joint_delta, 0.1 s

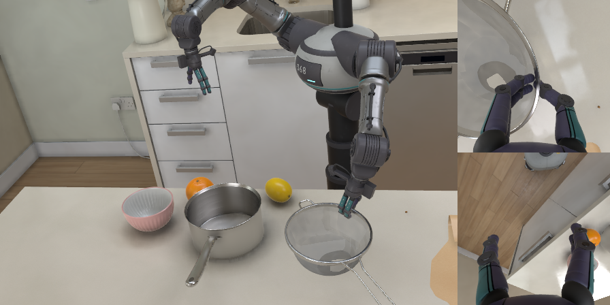R joints 142 14 31 76 -29 -77 -64, 386 -146 218, 0 0 -100, 0 100 0, 83, tips 0 -50 96, 8 49 97, -8 49 97. L joints 131 36 -24 68 17 -59 -36, 349 419 76, 15 -26 -95, -96 -28 -8, 0, tips 0 5 95, 8 -5 96, -8 -5 96. Torso joints 373. Camera 990 1201 851, -38 -78 -50, -84 51 -15

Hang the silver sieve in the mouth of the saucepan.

R500500500499500499500500 L525431481599565592615500t500489495i500509496m500509496
